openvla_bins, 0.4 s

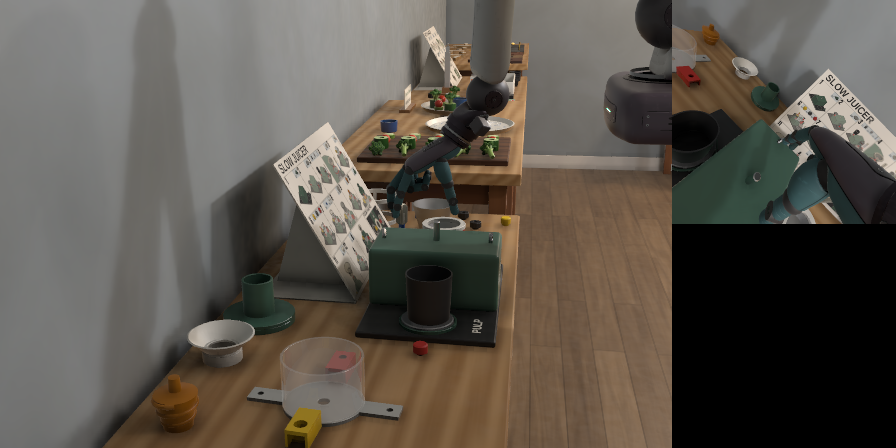R 165 -27 1487, 3 95 30, -100 3 3, 95, tips 15 -8 124, 23 102 125, 7 102 126, -10 40 66, -21 39 59. Base. Camera 603, -3 -95 -30

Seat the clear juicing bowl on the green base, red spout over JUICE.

95 141 61 128 118 124 253 128 128 128 128 128 128 128 128 128 128 128 128 128 128 128 128 128 128
